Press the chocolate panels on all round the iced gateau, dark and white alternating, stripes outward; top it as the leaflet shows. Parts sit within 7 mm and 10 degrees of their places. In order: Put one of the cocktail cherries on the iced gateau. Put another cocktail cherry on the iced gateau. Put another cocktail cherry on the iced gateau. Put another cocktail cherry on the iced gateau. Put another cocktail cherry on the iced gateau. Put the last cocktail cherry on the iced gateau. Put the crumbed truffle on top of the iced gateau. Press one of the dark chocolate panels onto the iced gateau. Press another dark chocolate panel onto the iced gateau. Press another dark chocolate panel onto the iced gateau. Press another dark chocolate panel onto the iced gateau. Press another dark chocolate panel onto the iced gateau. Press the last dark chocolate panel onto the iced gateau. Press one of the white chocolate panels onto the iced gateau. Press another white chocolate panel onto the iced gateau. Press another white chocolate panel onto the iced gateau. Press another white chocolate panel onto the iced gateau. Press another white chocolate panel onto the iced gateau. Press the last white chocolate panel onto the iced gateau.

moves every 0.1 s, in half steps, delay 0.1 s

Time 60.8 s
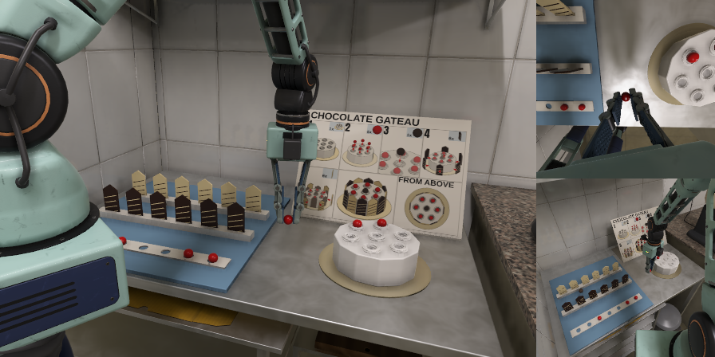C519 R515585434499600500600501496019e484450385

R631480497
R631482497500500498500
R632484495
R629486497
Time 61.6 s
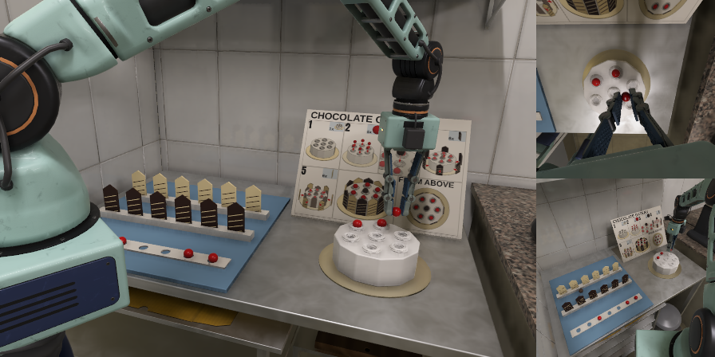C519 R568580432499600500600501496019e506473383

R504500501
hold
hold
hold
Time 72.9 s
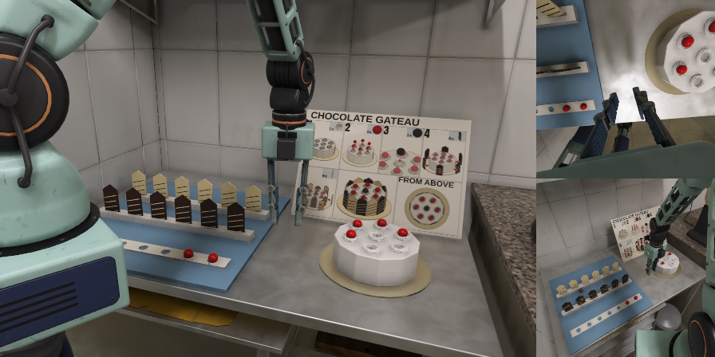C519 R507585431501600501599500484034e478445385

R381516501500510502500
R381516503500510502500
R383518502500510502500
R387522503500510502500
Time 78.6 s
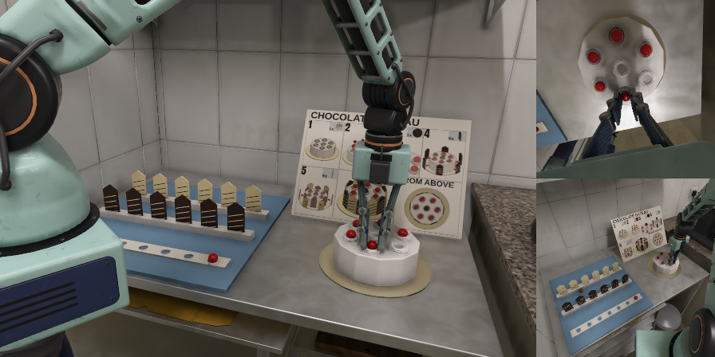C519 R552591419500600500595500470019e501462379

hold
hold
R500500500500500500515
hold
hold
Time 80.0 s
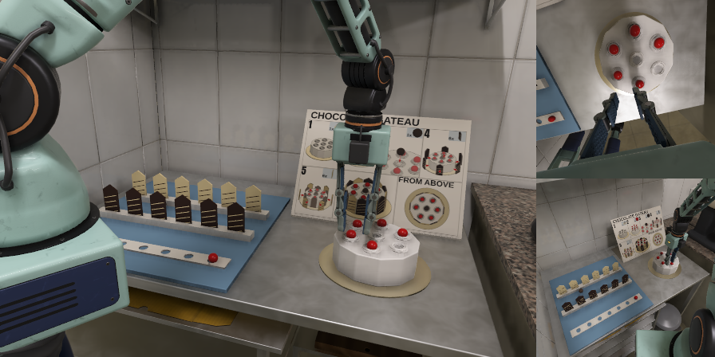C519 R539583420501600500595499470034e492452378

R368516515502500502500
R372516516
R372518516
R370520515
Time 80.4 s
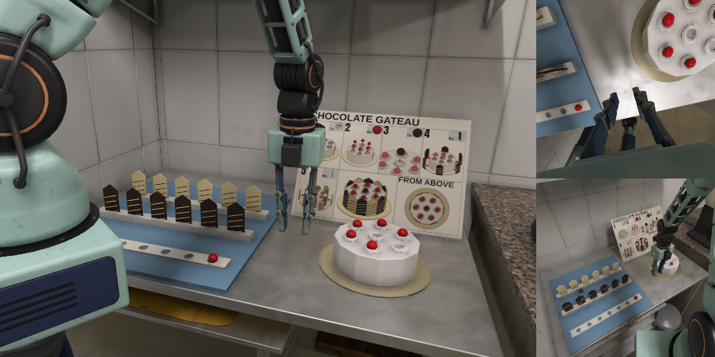C519 R507586424501600501595499470034e476443384

R372522514
R378522515
R401526512
R429526507
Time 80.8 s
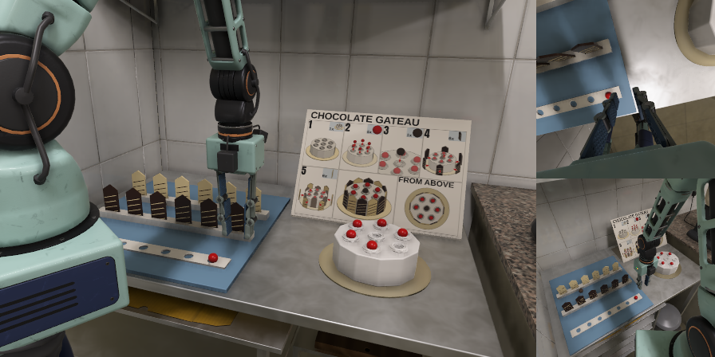C519 R480591427501600500595499470034e464442393

R464516505
hold
R500500500
hold
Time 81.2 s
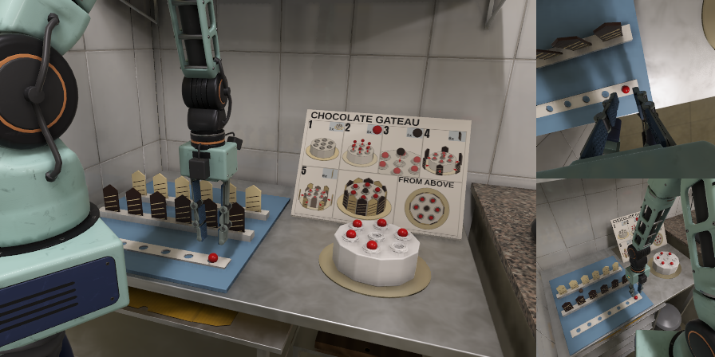C519 R473594428501600500595499470034e462443395

R500504500
R500522500
R502540502
R502544502
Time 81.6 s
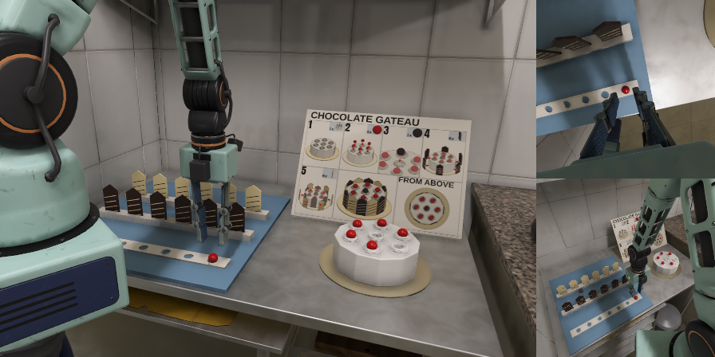C519 R473596428500600500595500470034e463444397

R500540500
R500530498
R500520500
R500510502
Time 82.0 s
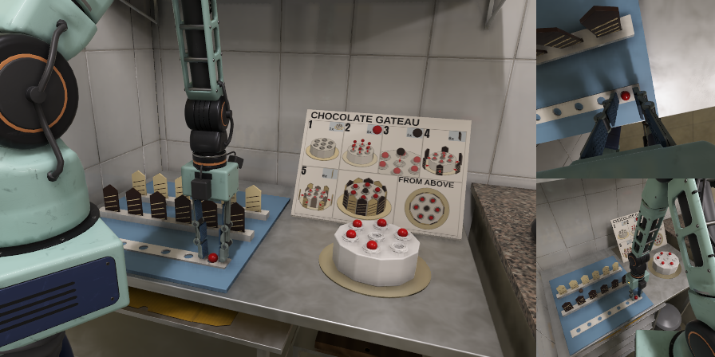C519 R474605428500600500595500470034e465451403

R500506500500502500500
hold
hold
R500502500
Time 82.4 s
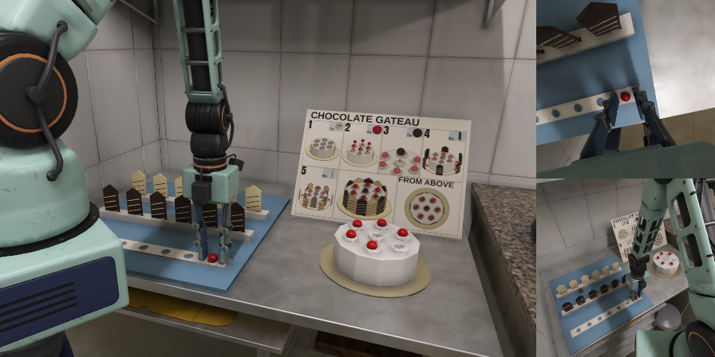C519 R474605428500600500595500470034e466451404

R500500500
hold
R500498502
hold
hold
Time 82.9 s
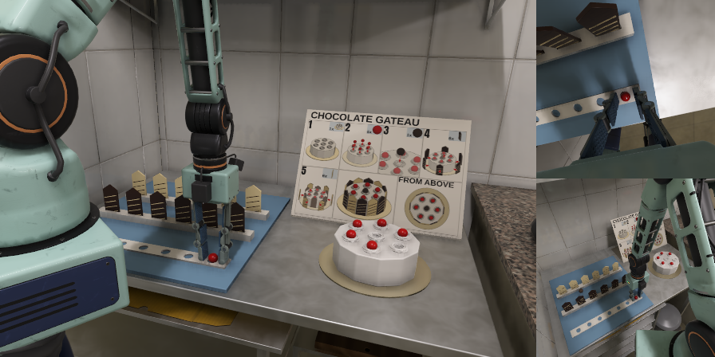C519 R474605428500600500595500469034e466451404

R500500500500500500484
hold
hold
hold
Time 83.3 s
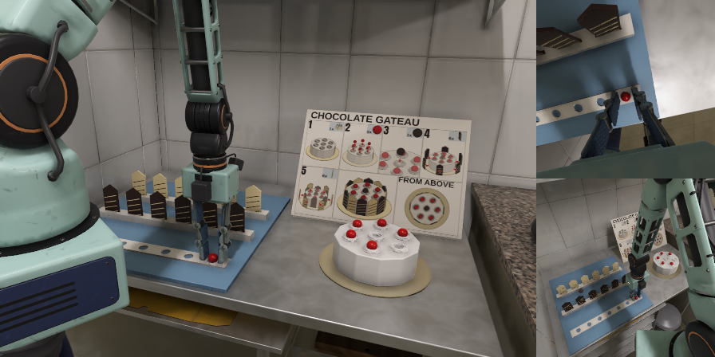C519 R474605428500600500595500469024e465451404

R502496498
R513472499
R529446498
R567442494
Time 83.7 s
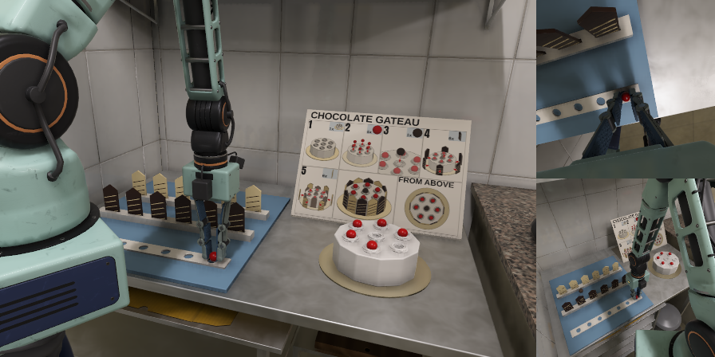C519 R475603428500600500595500469019e466449401

R602450491
R621462489
R625468488
R627474488
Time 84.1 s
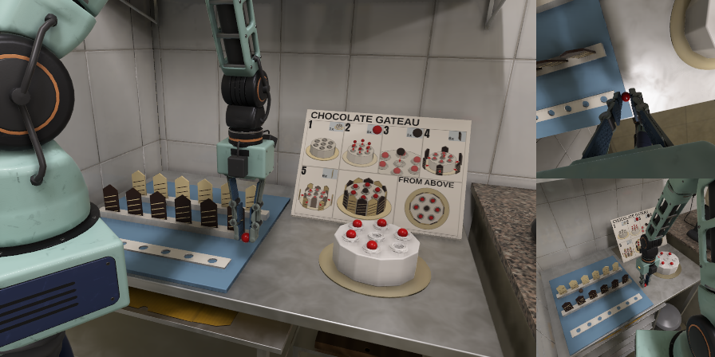C519 R494591426500600500595500469019e474445388

R627476488
R627476490
R627476490
R625478488
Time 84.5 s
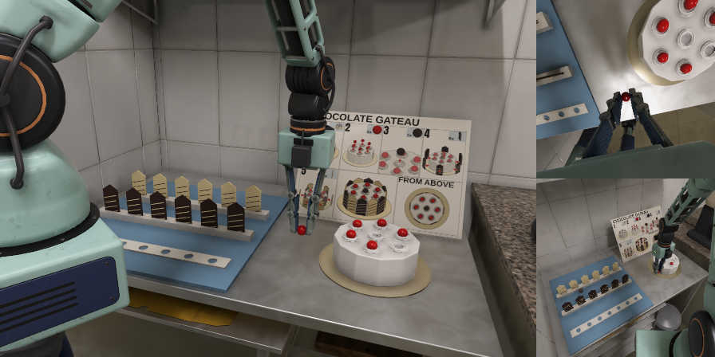C519 R522586424499600500595501470019e486448381

R625478488
R625478490
R619484490
R602494493
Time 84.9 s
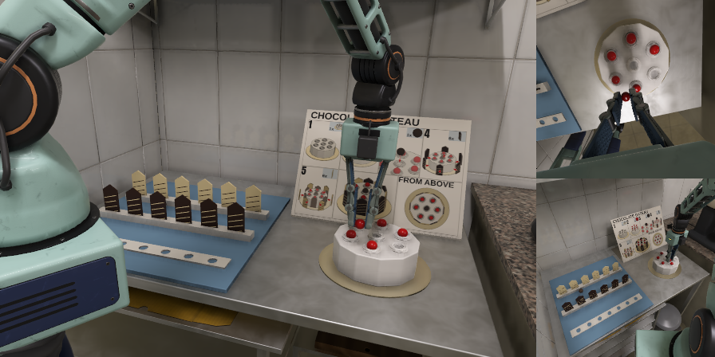C519 R549581421499600500595501470019e497456377

R573504495
R537504498
hold
hold
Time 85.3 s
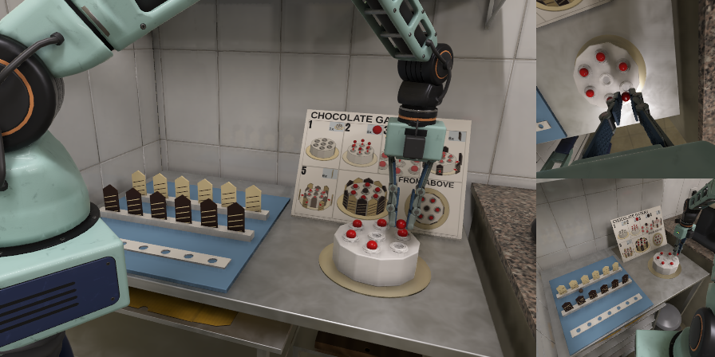C519 R565581420499600500595501470019e504465376

hold
R500520502498500498500
R500540502
R500548502
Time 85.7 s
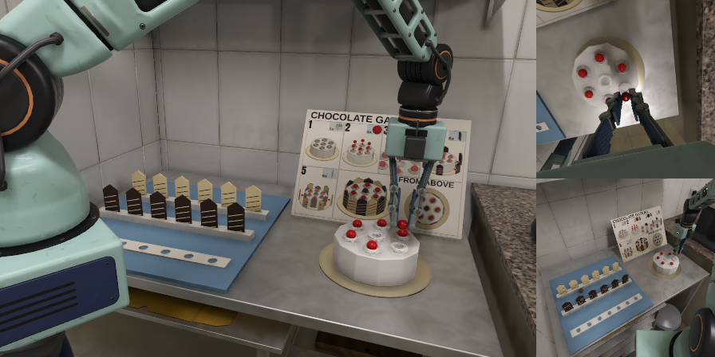C519 R566582420500600500595500470019e504466377

R500538500
R500526502
R500518502
hold
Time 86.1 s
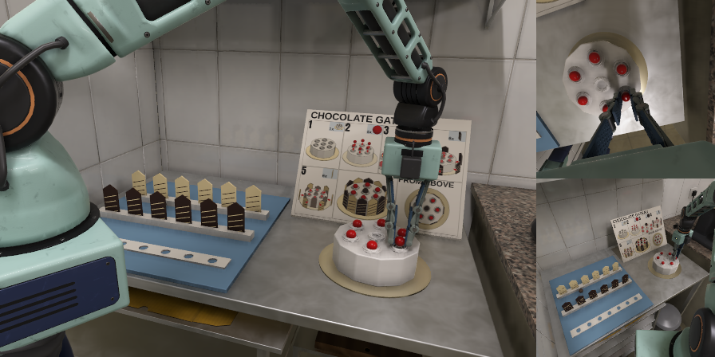C519 R565590420500600500595500470019e506470379

R500502500
hold
R500500500
hold
R500500500502500500515
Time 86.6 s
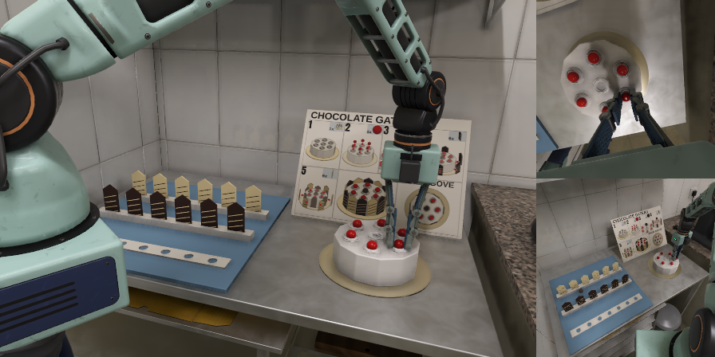C519 R565592420500600500595500470019e507471379

hold
R500500500500500500500
hold
hold
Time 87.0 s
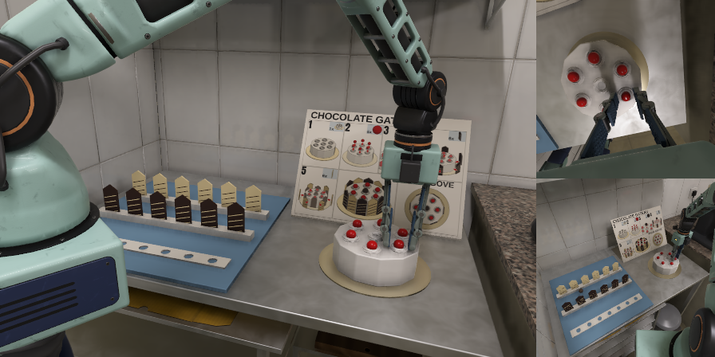C519 R565591420500600500595500470034e507471379

hold
R500470500
R491442506e484466486
R453446527
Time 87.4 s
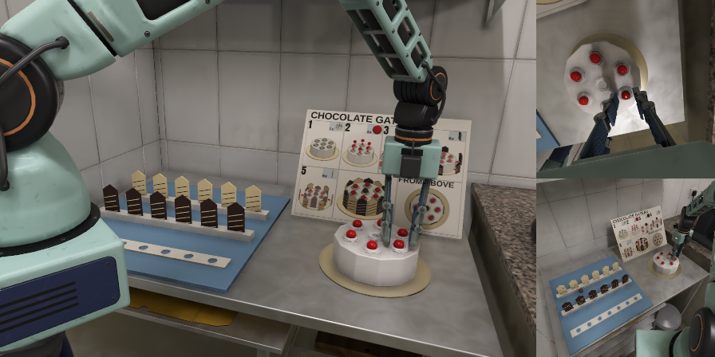C519 R565585421500600500595500470034e505467377

R415470545
R395488560
R393496561
R391502561
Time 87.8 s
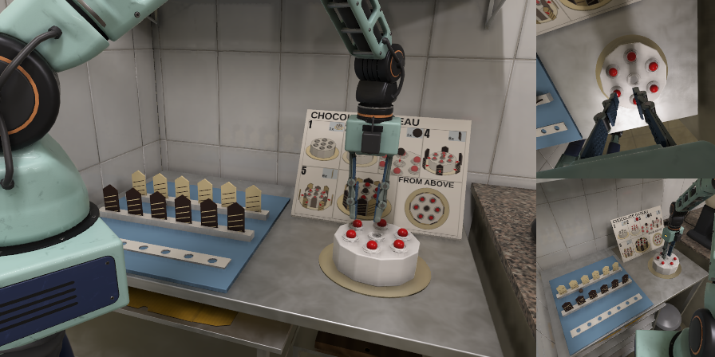C519 R547581431501600500595499470034e497459381

R391504561
R393504561
R393504561
R393504561
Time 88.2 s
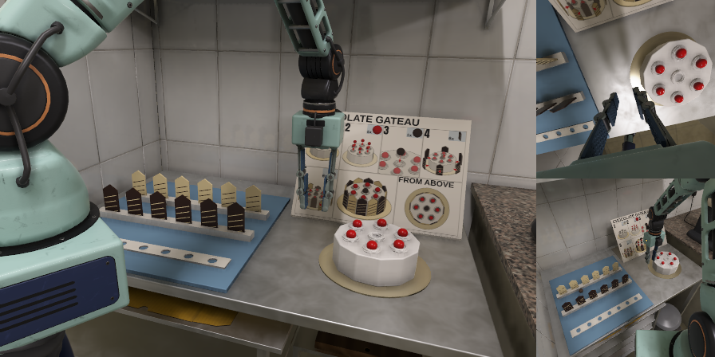C519 R523582444501600500595499470034e487454389

R391504561
R391504561
R391504563502500502500
R393504561
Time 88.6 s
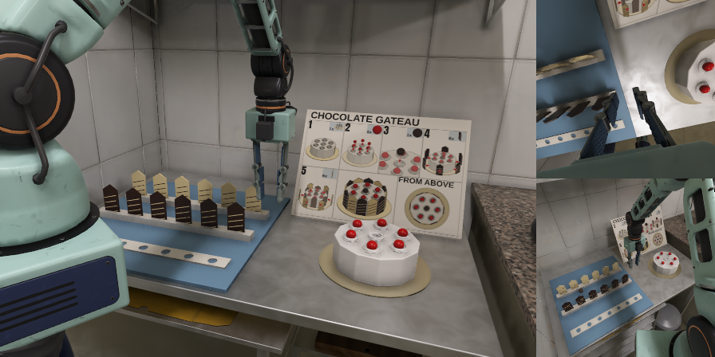C519 R500583457501600500595499470034e476452398

R393504559
R391504561
R393504561
R391504561
